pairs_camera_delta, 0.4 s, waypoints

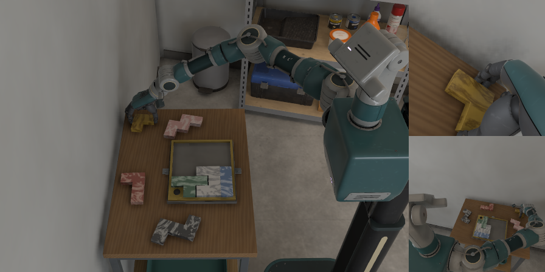R -226 -61 1719, 1 67 74, -100 -5 5, 74, tips 15 4 125, 24 93 125, 6 93 125, -10 40 61, -21 40 56. Base. Camera 1241, -1 -68 -74

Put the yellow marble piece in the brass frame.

position x=+17 y=-24 z=-41 rotation rx=+0.0 ry=+3.4 rz=+3.6 grip=-15 thumb thumb_x=+1 thumb_y=+20 thumb_z=-1 index index_x=-1 index_y=-9 index_z=+0 middle middle_x=+0 middle_y=-10 middle_z=-1 ring ring_x=+0 ring_y=+0 ring_z=-3 little little_x=+0 little_y=+1 little_z=-3 | base forward=+0 left=+0 turn_left=+0.0
